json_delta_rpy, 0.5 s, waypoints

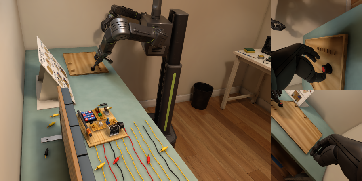R 379 -361 181, 0 0 -100, 91 42 0, 0, tips 13 42 100, 22 42 104, 4 42 105, -8 35 51, -18 34 46. L 452 41 54, 56 -15 -82, 27 96 0, 39, tips 12 -14 104, 20 -65 105, 5 -65 105, -8 -34 55, -18 -33 50. Base. Camera 412 1534 679, -15 -86 -48, -99 13 8

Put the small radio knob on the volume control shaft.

{"right": {"position": {"x": 0.1, "y": 0.0, "z": 0.0}, "thumb": {"thumb_x": -4.4, "thumb_y": -7.1, "thumb_z": 3.0}, "index": {"index_x": -0.5, "index_y": 0.4, "index_z": -0.3}, "middle": {"middle_x": 0.6, "middle_y": 3.4, "middle_z": 1.4}, "ring": {"ring_x": 0.0, "ring_y": 0.0, "ring_z": 0.1}, "little": {"little_x": 0.2, "little_y": 0.0, "little_z": 0.0}}, "left": {"position": {"x": 19.6, "y": -7.3, "z": -27.9}, "rotation": {"roll": 0.3, "pitch": 0.5, "yaw": 0.5}, "grip": 0.48, "thumb": {"thumb_x": 0.0, "thumb_y": -0.1, "thumb_z": 0.0}, "index": {"index_x": 0.0, "index_y": 0.5, "index_z": 0.0}, "middle": {"middle_x": 0.0, "middle_y": -0.1, "middle_z": 0.0}, "ring": {"ring_x": 0.0, "ring_y": 0.2, "ring_z": -0.7}, "little": {"little_x": 0.5, "little_y": 0.0, "little_z": -0.8}}}
